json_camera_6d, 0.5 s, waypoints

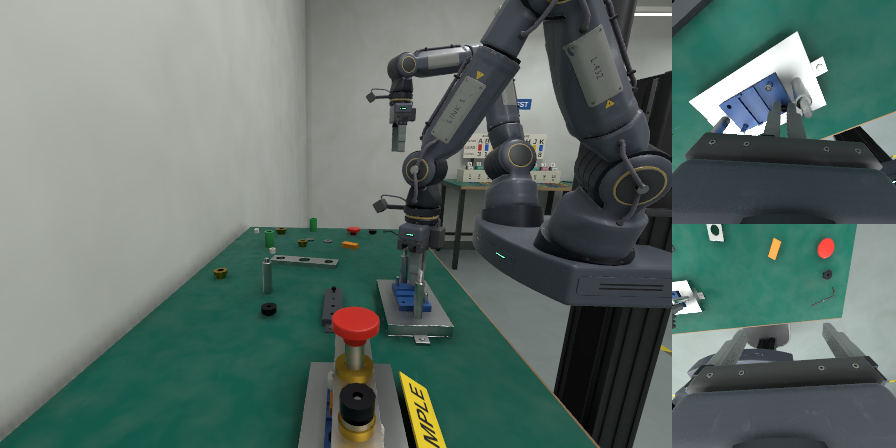R 187 -230 967, -1 97 23, 4 -23 97, 110. L 166 113 658, -1 97 23, 57 -18 80, 9. Base. Camera 314, 1 -97 -23
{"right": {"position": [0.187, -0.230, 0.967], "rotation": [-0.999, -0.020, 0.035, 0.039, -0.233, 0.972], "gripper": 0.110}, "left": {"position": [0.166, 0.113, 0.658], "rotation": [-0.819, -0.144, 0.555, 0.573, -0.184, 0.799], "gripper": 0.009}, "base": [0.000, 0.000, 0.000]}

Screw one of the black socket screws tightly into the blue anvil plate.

{"right": {"position": [0.187, -0.230, 0.967], "rotation": [-0.999, -0.021, 0.035, 0.039, -0.234, 0.972], "gripper": 0.110}, "left": {"position": [0.166, 0.113, 0.658], "rotation": [0.136, -0.229, 0.964, 0.991, 0.043, -0.130], "gripper": 0.000}, "base": [0.000, 0.000, 0.000]}
